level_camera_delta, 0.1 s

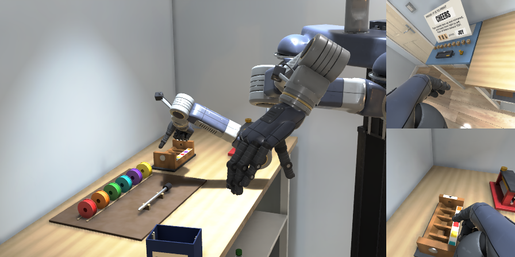R -103 562 1764, -47 85 25, 47 0 88, 69, tips 15 -12 123, 15 101 125, 6 43 76, -10 40 66, -21 39 60. L 112 343 841, 0 100 0, 92 0 39, 96, tips 15 12 123, 21 -106 124, 4 -106 125, -13 -107 122, -28 -104 102. Base. Camera 682, -1 28 96, 100 3 0

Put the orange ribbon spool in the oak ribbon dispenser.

R496500495501499499494t500509501i500493500m500501498r500500500l500500500 L500500500500500500500 B500500500
